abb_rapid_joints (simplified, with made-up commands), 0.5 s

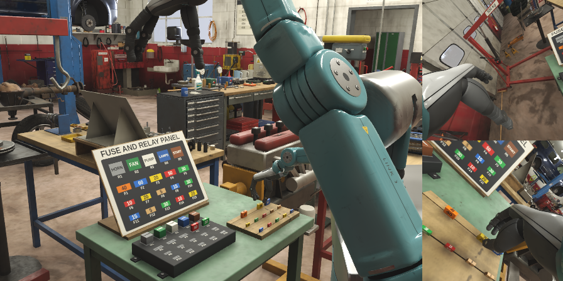R joints 98 106 -108 72 103 -32 -10, 323 -759 58, 6 -3 -100, 87 -49 7, 21, tips 15 29 124, 24 65 125, 6 64 125. L joints 155 -20 -63 11 71 -108 32, 454 -19 608, 10 0 -100, -100 0 -10, 96, tips 15 12 123, 21 -106 124, 4 -106 125. Torso joints 295. Base. Camera 245 642 639, 19 -95 -25, -98 -19 2
T_ROB_R: MoveAbsJ [98.0,106.4,-108.0,72.1,102.9,-32.4,-10.4], v10, fine, tool0;
T_ROB_R: g_MoveTo 20.7;
T_ROB_R: Set_thumb [15.0,28.9,124.4];
T_ROB_R: Set_index [24.0,64.8,125.4];
T_ROB_R: Set_middle [6.0,64.3,125.0];
T_ROB_L: MoveAbsJ [155.3,-20.1,-63.0,11.2,71.1,-108.0,31.6], v10, fine, tool0;
T_ROB_L: g_MoveTo 96.0;
T_ROB_L: Set_thumb [15.2,12.0,123.1];
T_ROB_L: Set_index [21.2,-105.7,124.2];
T_ROB_L: Set_middle [4.1,-106.2,125.3];
Set_torso [294.6];
Set_base [0.0,0.0,0.0];

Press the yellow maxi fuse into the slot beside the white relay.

T_ROB_R: MoveAbsJ [98.1,105.6,-110.1,71.3,104.1,-30.6,-11.0], v20, fine, tool0;
T_ROB_R: g_MoveTo 21.0;
T_ROB_R: Set_thumb [15.2,29.2,124.4];
T_ROB_R: Set_index [24.0,64.9,125.4];
T_ROB_R: Set_middle [6.0,64.0,124.9];
